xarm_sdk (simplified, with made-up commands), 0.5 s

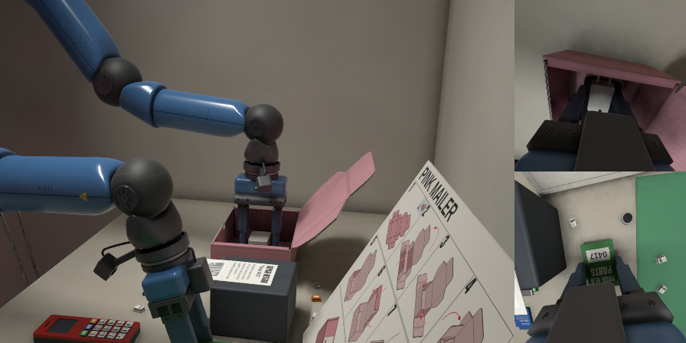R 546 -350 819, 30 0 -95, -1 -100 0, 54. L 602 51 827, 0 0 -100, 100 -7 0, 52. Base. Camera 663 -1057 1233, -6 97 -24, 100 7 3
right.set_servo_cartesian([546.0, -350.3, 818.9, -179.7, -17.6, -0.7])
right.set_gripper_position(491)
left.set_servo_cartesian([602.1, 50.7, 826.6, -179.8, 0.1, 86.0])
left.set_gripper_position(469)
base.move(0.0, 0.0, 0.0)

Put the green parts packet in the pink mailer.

right.set_servo_cartesian([548.9, -332.1, 905.3, -179.8, -17.7, -0.7])
right.set_gripper_position(438)
left.set_servo_cartesian([616.0, 55.8, 910.1, -184.6, -1.3, 75.5])
